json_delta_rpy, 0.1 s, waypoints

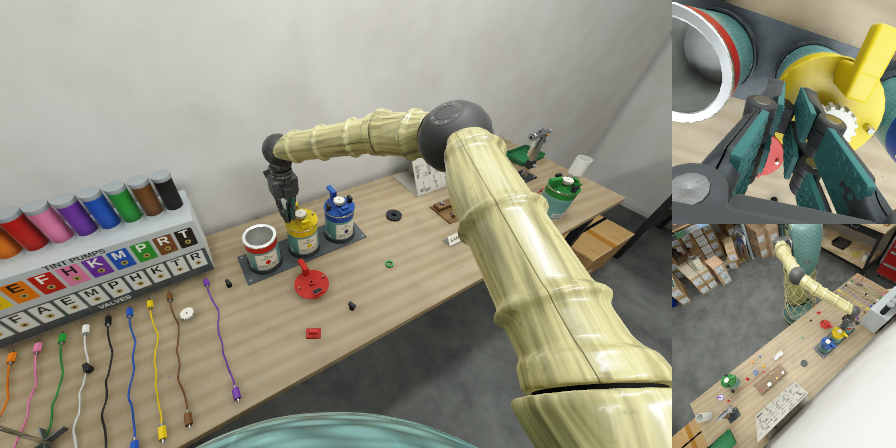R 860 155 185, -1 0 -100, 48 -88 -1, 11. Base. Camera 133 -1 818, 73 0 -68, -1 -100 0

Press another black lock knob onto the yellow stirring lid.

{"arm": {"position": {"x": -0.4, "y": -0.3, "z": -15.5}, "rotation": {"roll": 0.0, "pitch": 0.0, "yaw": -0.5}, "grip": 0.00}}
